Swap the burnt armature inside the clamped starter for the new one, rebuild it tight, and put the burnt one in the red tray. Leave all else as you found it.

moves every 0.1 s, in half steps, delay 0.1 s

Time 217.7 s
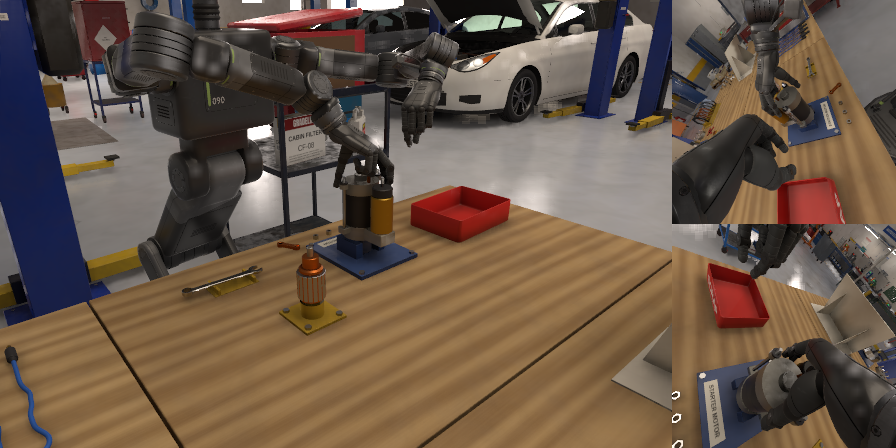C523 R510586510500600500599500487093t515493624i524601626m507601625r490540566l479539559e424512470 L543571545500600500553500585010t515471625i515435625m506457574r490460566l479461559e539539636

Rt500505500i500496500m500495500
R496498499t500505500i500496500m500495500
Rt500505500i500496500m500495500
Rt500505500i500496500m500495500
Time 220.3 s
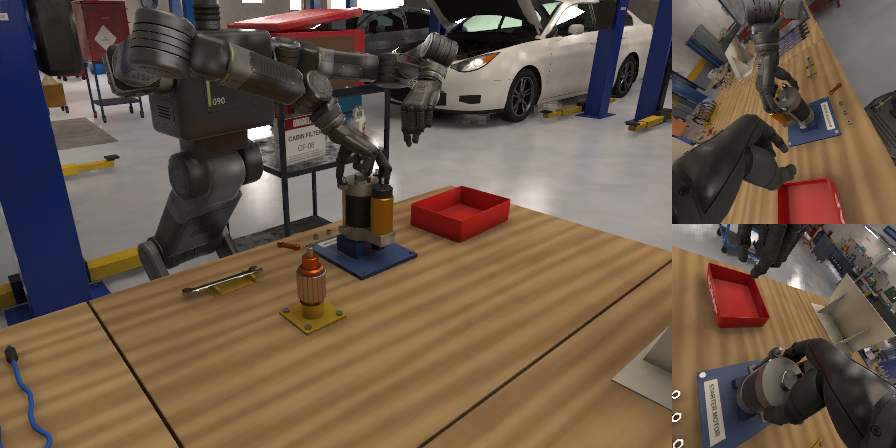C523 R510586510500600500599500487072t516502625i524589626m506590625r490542556l478541551e424511470 L542571545500600500553500585010t515471625i515435625m506457574r490460566l479461559e539540636

R496464497
R496452497
R496448499
R496448497
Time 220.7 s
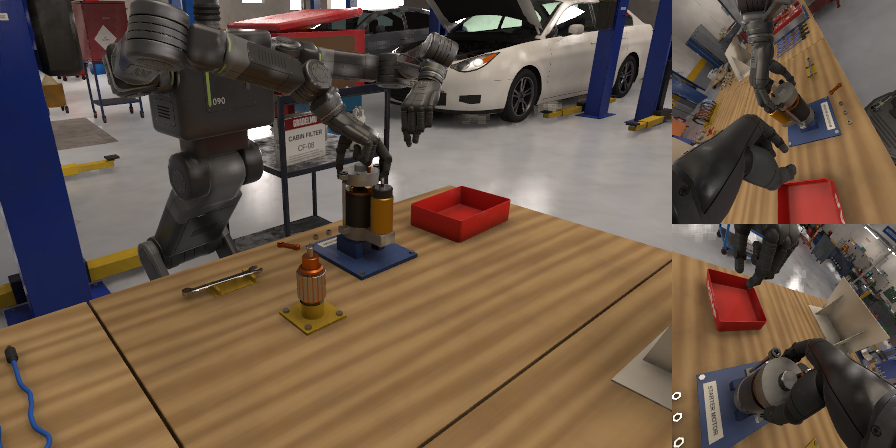C523 R510580510500600500599500487072t516502625i524589626m506590625r490542556l478541551e422508470 L542571545500600500553500585010t515471625i515435625m506457574r490460566l479461559e539540636

R494454497
R487466490500502500500
R477480482500506500500
R462490470500512500500
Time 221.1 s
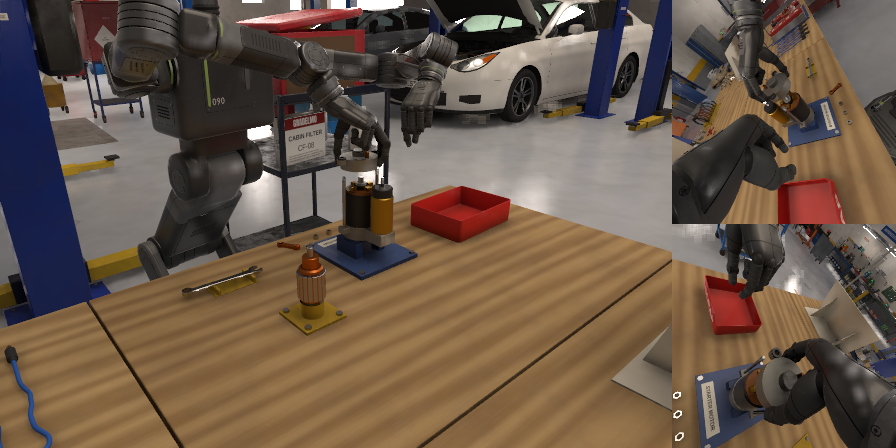C523 R509572509500600500599500487072t515502625i524589626m506590625r490542556l478541551e420504470 L542571545500600500553500585010t515471625i515435625m506457574r490460566l479461559e539540636

R448496455500516500500
R434498443500520500500 L496498499
R425498434500524500500e425494474
R424498433500526500500e421498475
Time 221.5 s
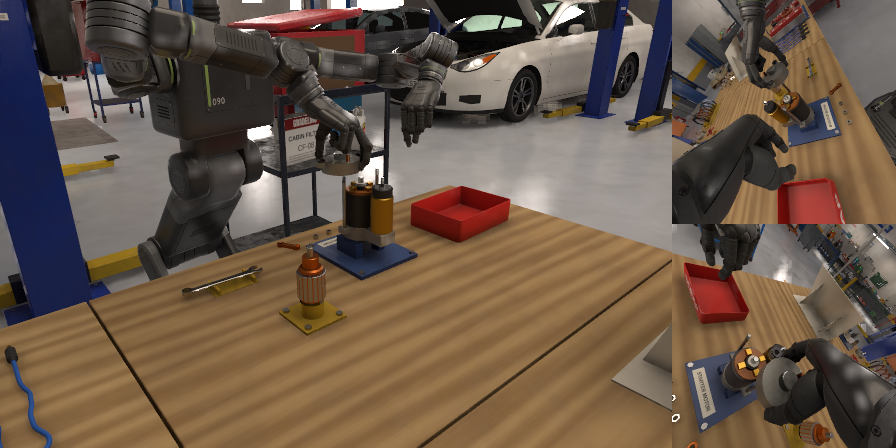C523 R497571498500600500596500474072t515502625i524589626m506590625r490542556l478541551e409503465 L542571545500600500553500585010t515471625i515435625m506457574r490460566l479461559e539540636

R427500438500524500500e424502480
R437514448500520500500e438510484
R454526458500516500500
R468544473500510502500
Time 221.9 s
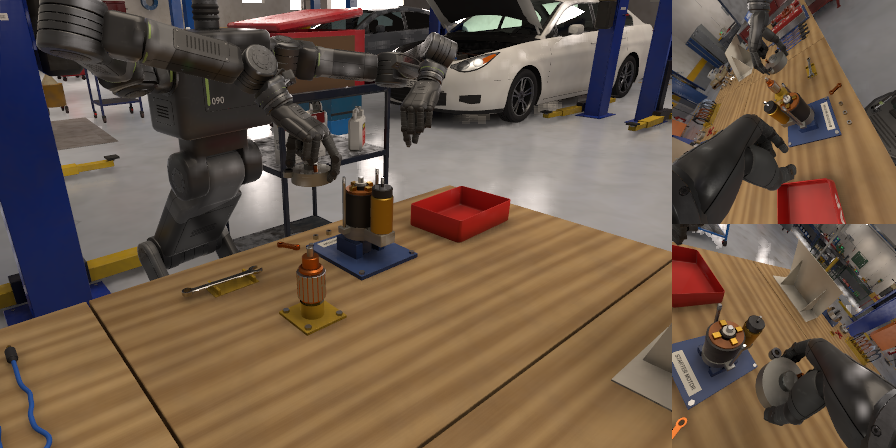C523 R483574486501600500591499458072t515502625i524589626m506590625r490542556l478541551e393503461 L542571545500600500553500585010t515471625i515435625m506457574r490460566l479461559e539540636

R480560485500506502500
R489580494
R496592499
R498602502
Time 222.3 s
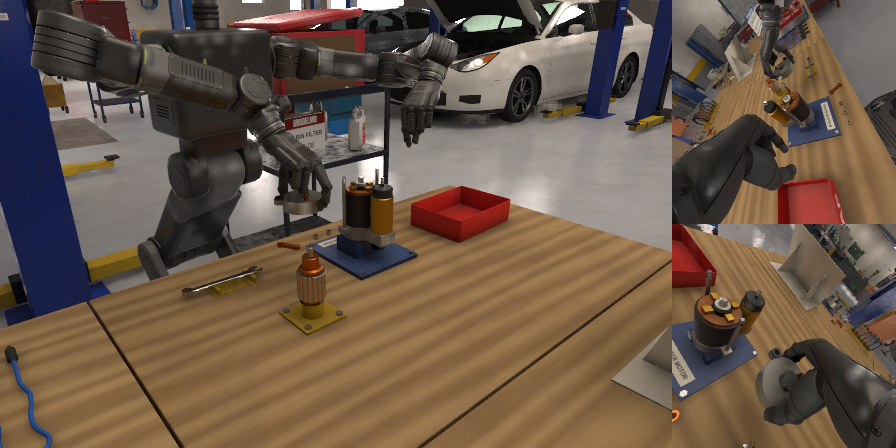C523 R480588483500600500589500455072t515502625i524589626m506590625r490542556l478541551e391511459 L542571545500600500553500585010t515471625i515435625m506457574r490460566l479461559e539540636

R498604502e523564496
R498602500e524564500
R498592500e520558501
R498578502
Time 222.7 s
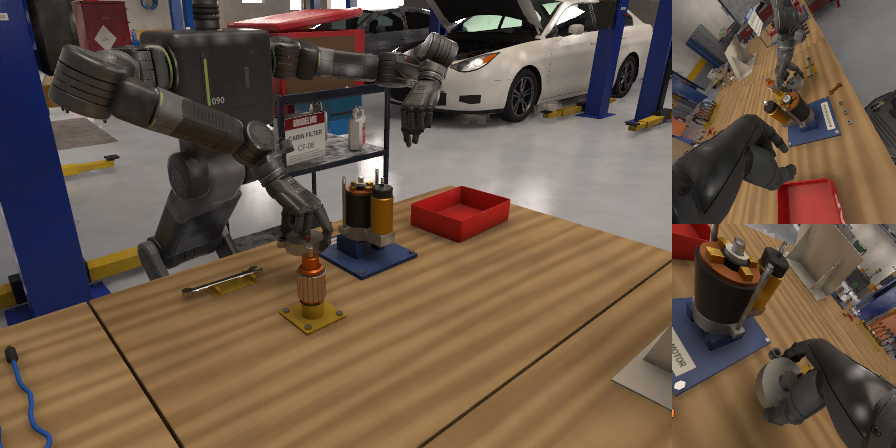C523 R480610483500600500589501455072t515502625i524589626m506590625r490542556l478541551e396524458 L542571545500600500553500585010t515471625i515435625m506457574r490460566l479461559e539540636

R498562502
R498546500
R498534500t501521500i499489500m500489499r500501500l500501500
R498516500t500506500i500497500m500497500l500501500
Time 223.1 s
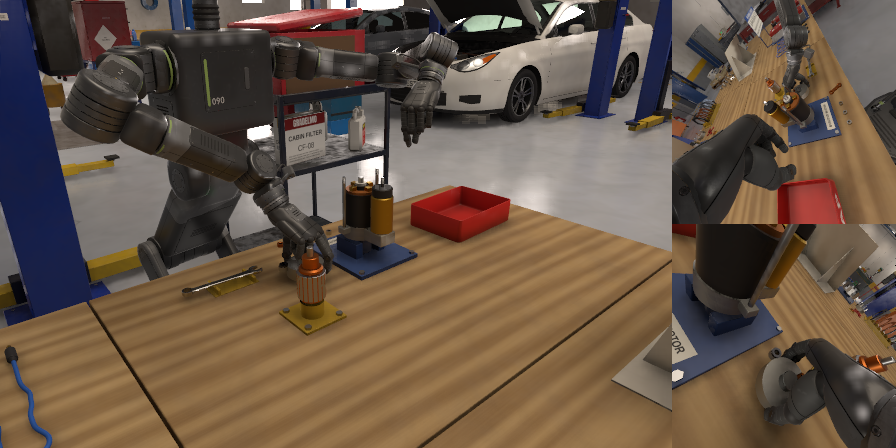C523 R480623483500600500589500455072t515502625i524589626m506590625r490542556l478541551e399534459 L542571545500600500553500585010t515471625i515435625m506457574r490460566l479461559e539540636

Rt500499500i500501500m500501500r500499500l500499500
R498496502500498500500t500499500i500502500m500502500r500499500l500499500
Rt500499500i500502500m500502500
Rt500499500i500502500m500502500
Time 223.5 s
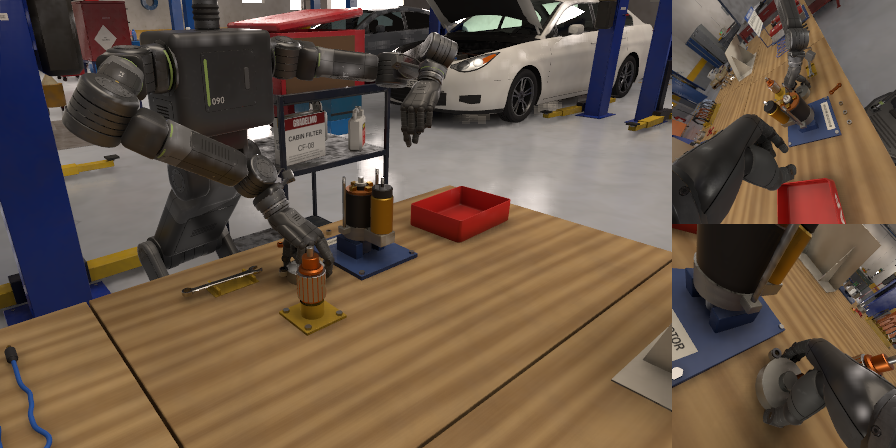C523 R480624483500600500590500456077t515500624i524591626m506592625r490541557l478541551e399536459 L542571545500600500553500585010t515471625i515435625m506457574r490460566l479461559e539540636

Rt500494500i500507500m500507500r500500502l501500502
Rt500493500i500508500m500508500r500499504l501499503
Rt500496500r500499503
R498492500i499503500r500499506l500499505
R498468500
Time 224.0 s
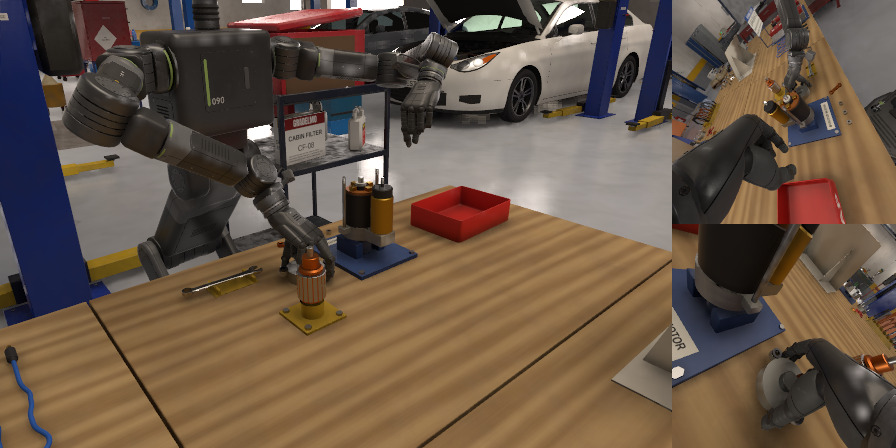C523 R480624483500600500590500456092t515493624i524599626m506600626r490541560l479540554e399536459 L542571545500600500553500585010t515471625i515435625m506457574r490460566l479461559e539540636

R498442500
R498424500r500500502l500500502
R498420502r500500502
R498420500e490444500
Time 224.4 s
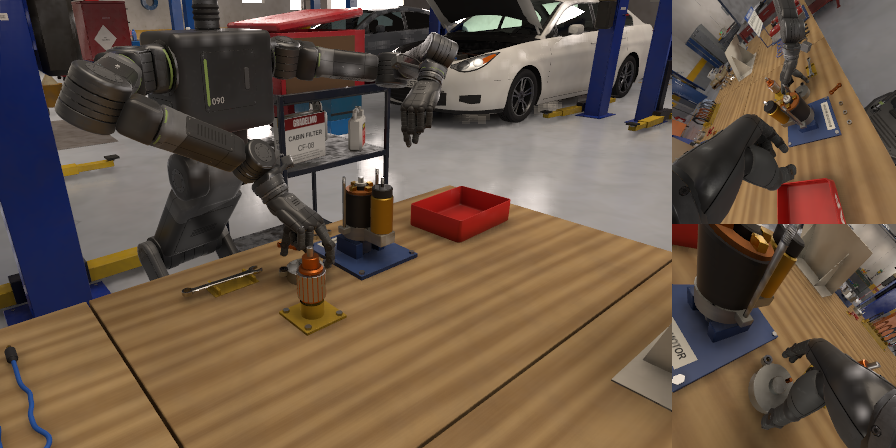C523 R480614483500600500590500456092t515494625i523600626m506600626r490540565l478539558e397529458 L542571545500600500553500585010t515471625i515435625m506457574r490460566l479461559e539540636

R498420500l501500501e486440500
R498418500
R496418501
R498418502
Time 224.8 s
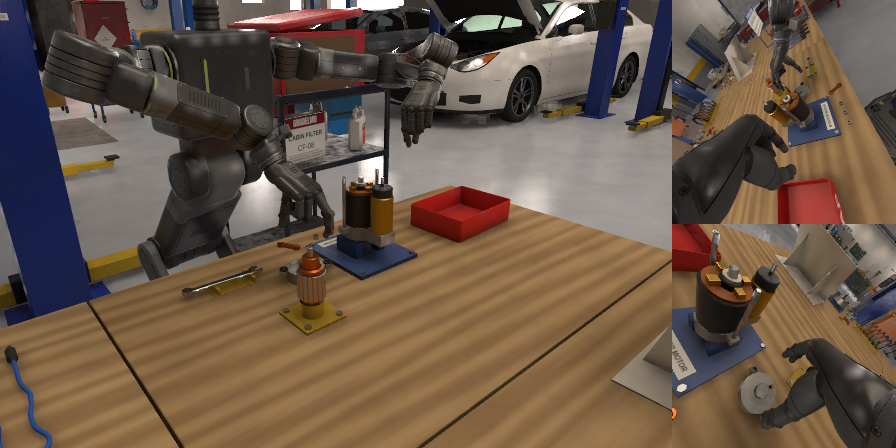C523 R480598483500600500590500455092t515494625i523600626m506600626r490540566l479539559e394518458 L542571545500600500553500585010t515471625i515435625m506457574r490460566l479461559e539540636

R500420502
R502420502
R509422509500496500500e496452512
R528438527500490500500
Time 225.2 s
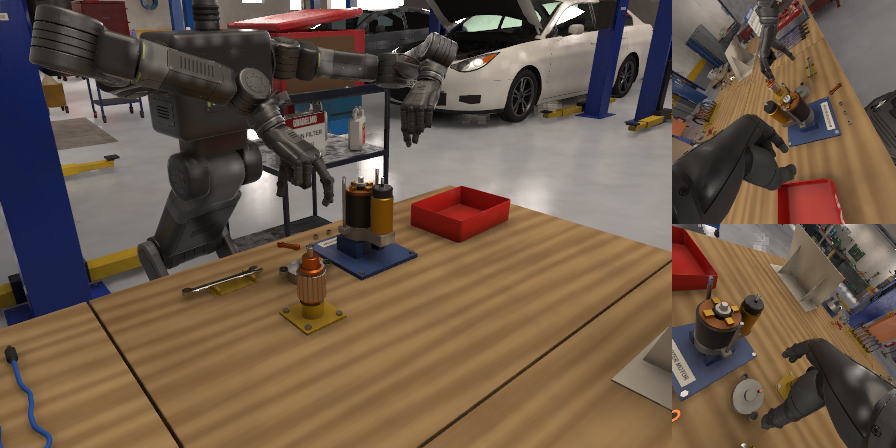C523 R480581483500600500590500456092t515494625i523600626m506600626r490540566l479539559e390508460 L542571545500600500553500585010t515471625i515435625m506457574r490460566l479461559e539540636

R549452546500484500500
R571476566500476500500t500505501i500499500m500498500r500500499
R583490578500472500500t500501500m500499500r499500500
R584498580500472500500t500505501i500498500m500497500r500500499e594494533
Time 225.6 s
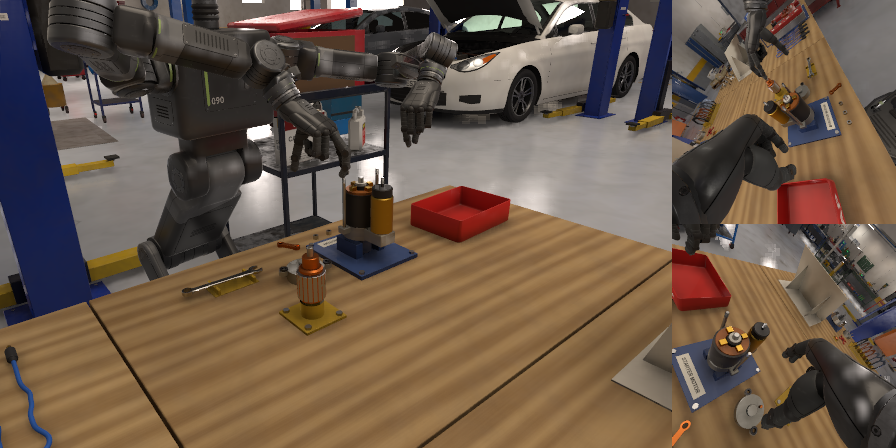C523 R490571492500600500594500466091t515495625i523600626m506600625r490540566l479539559e400502463 L542571545500600500553500585010t515471625i515435625m506457574r490460566l479461559e539540636

R577500575500474498500t500498500i500501500m500500499r500500501
R561510560500478498500i500500499m500501500
R542524541502484498500t500497499m500501500
R519540519
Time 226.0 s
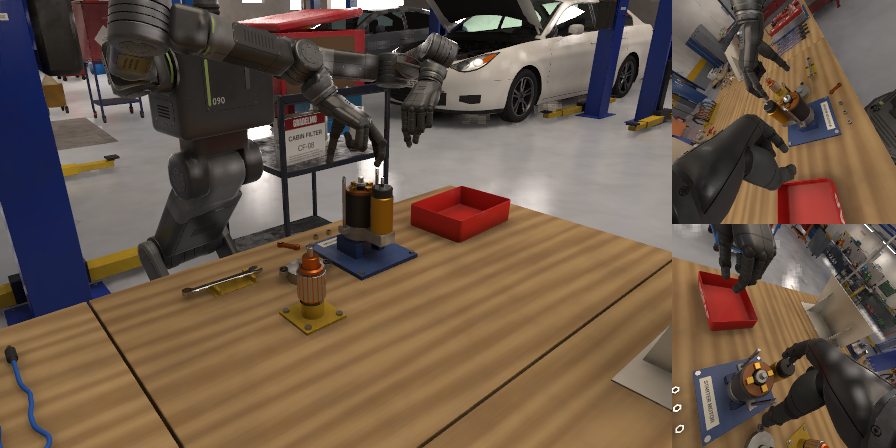C523 R506571506499600500598501483088t515496625i523600626m506599625r490540566l479539560e418502470 L543571545500600500553500585010t515471625i515435625m506457574r490460566l479461559e539540636

R503554505500498498500
R496558499r500500499
R496558499
R496558499
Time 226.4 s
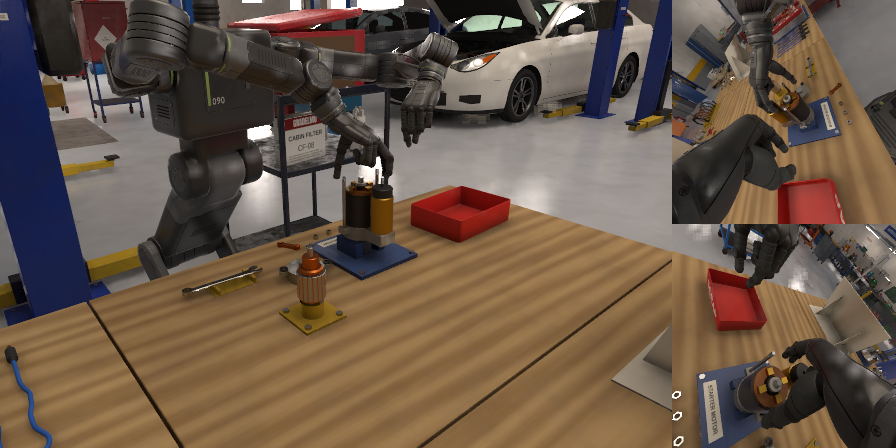C523 R510582510500600500599500488090t515494624i523599625m506599625r490540566l479539560e423509470 L542571545500600500553500585010t515471625i515435625m506457574r490460566l479461559e539540636

R498552500
R498530502
Rt500504500i500495500m500497500
R496498499t500505500i500493500m500495500
